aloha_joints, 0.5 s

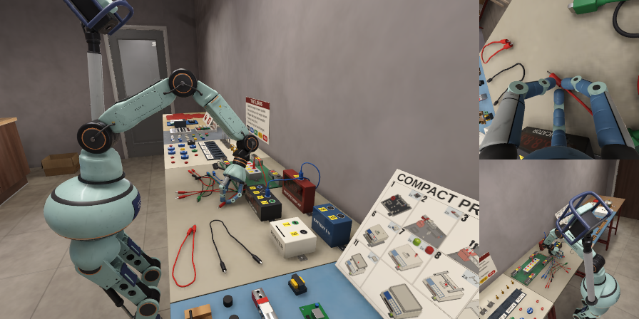R joints 7 48 87 -26 69 -27, 419 -164 20, -50 -37 -79, 63 47 -62, 11, tips 0 -15 145, 11 6 143, -11 6 143. Torso joints 287. Base. Camera 242 -1034 499, 25 91 -33, 96 -27 -1
[0.123, 0.834, 1.526, -0.462, 1.209, -0.476, 0.08, 0.000, -0.015, 0.145, 0.011, 0.006, 0.143, -0.011, 0.006, 0.143, 0.287, 0.000, 0.000, 0.000]

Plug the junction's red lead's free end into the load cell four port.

[0.123, 0.843, 1.524, -0.463, 1.201, -0.472, 0.16, 0.000, -0.018, 0.147, 0.018, 0.011, 0.148, -0.018, 0.010, 0.148, 0.287, 0.000, 0.000, 0.000]
